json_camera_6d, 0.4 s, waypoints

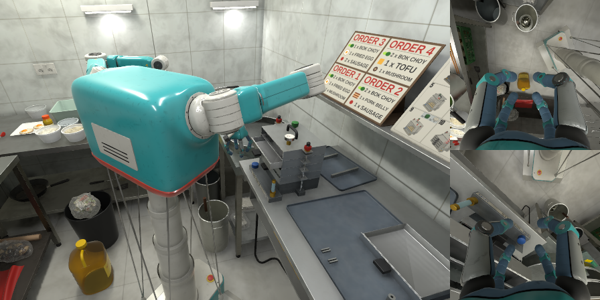R 60 5 1086, 9 85 52, -23 -49 84, 55, tips 0 -34 123, 35 0 123, 0 34 123, -35 0 123. L -298 -219 1287, 2 86 52, 93 18 -33, 40, tips 0 26 123, 26 0 123, 0 -27 123, -27 0 123. Base. Camera 746, -2 -86 -52
{"right": {"position": [0.060, 0.005, 1.086], "rotation": [-0.968, 0.197, -0.153, -0.232, -0.487, 0.842], "gripper": 0.055, "thumb": [0.000, -0.034, 0.123], "index": [0.035, 0.000, 0.123], "middle": [0.000, 0.034, 0.123], "ring": [-0.035, 0.000, 0.123]}, "left": {"position": [-0.298, -0.219, 1.287], "rotation": [0.373, -0.485, 0.791, 0.928, 0.177, -0.329], "gripper": 0.040, "thumb": [0.000, 0.026, 0.123], "index": [0.026, 0.000, 0.123], "middle": [0.000, -0.027, 0.123], "ring": [-0.027, 0.000, 0.123]}, "base": [0.000, 0.000, 0.000]}

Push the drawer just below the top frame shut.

{"right": {"position": [0.088, 0.019, 1.101], "rotation": [-0.966, 0.206, -0.156, -0.239, -0.487, 0.840], "gripper": 0.056, "thumb": [0.000, -0.034, 0.123], "index": [0.035, 0.000, 0.124], "middle": [0.000, 0.034, 0.123], "ring": [-0.035, 0.000, 0.123]}, "left": {"position": [-0.298, -0.218, 1.288], "rotation": [0.373, -0.485, 0.791, 0.928, 0.177, -0.329], "gripper": 0.040, "thumb": [0.000, 0.027, 0.122], "index": [0.027, 0.000, 0.123], "middle": [0.000, -0.027, 0.123], "ring": [-0.027, 0.000, 0.123]}, "base": [0.000, 0.000, 0.000]}
